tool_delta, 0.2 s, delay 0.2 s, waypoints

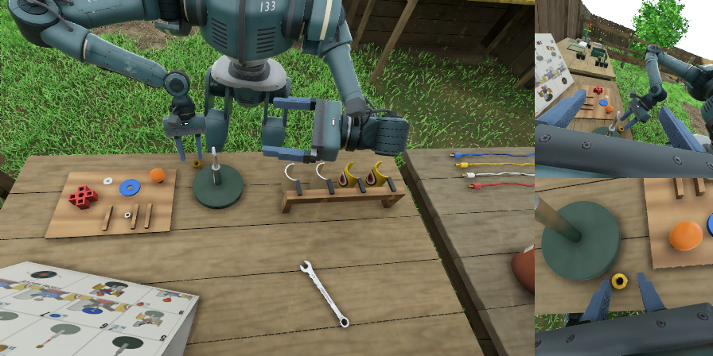R -172 619 467, 11 88 -46, -97 0 -23, 40. L 47 346 344, -97 15 17, 16 -9 98, 110. Base. Camera 1462, 8 84 54, 100 -10 0

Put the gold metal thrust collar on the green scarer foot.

R500493513503500494500 B500500500
